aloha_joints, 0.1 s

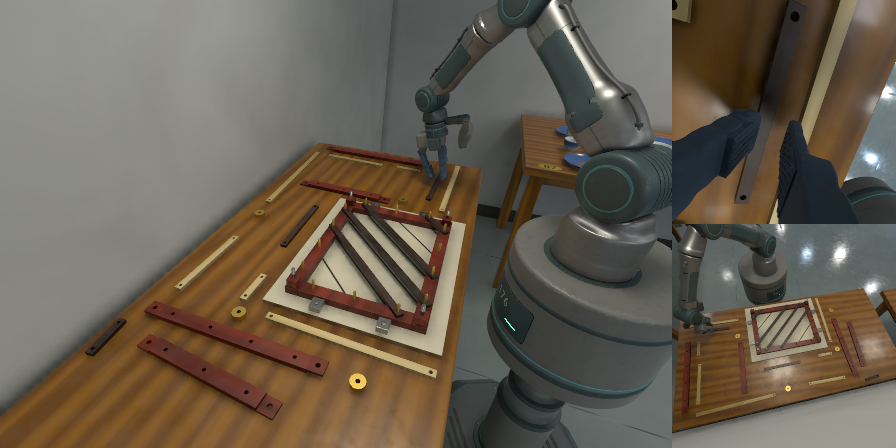R joints 68 44 96 -13 53 -122, 189 -507 42, -24 13 -96, -85 44 27, 22. Torso joints 202. Base. Camera 577 563 576, -4 -83 -56, -100 4 2
[1.186, 0.762, 1.683, -0.218, 0.924, -2.124, 0.24, 0.202, 0.000, 0.000, 0.000]

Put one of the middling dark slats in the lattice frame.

[1.183, 0.785, 1.683, -0.230, 0.899, -2.107, 0.24, 0.202, 0.000, 0.000, 0.000]
